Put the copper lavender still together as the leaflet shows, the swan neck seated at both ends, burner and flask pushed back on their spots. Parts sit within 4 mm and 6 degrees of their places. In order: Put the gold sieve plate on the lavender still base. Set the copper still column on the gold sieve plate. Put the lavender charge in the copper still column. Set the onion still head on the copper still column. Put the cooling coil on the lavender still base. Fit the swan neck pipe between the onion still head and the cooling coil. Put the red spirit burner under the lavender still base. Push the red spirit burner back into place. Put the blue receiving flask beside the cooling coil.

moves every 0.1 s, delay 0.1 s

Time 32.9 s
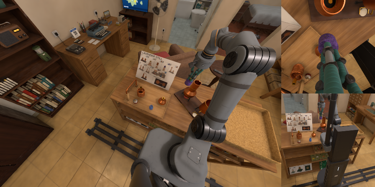C559 R601636367499600500590501457013e588556313

R547501512
R531507508
R515509505
R505506502
hold
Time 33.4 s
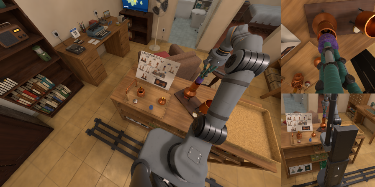C559 R618637372499600500590501457013e595563318

R500500500
hold
hold
R500502500
R500504500
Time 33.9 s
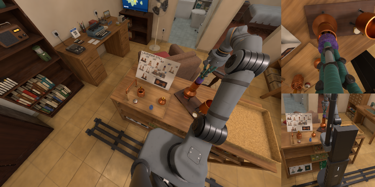C559 R618638372500600500590500457013e596562318

R500505500
R500505500
R500505500
R500505500
R500505500
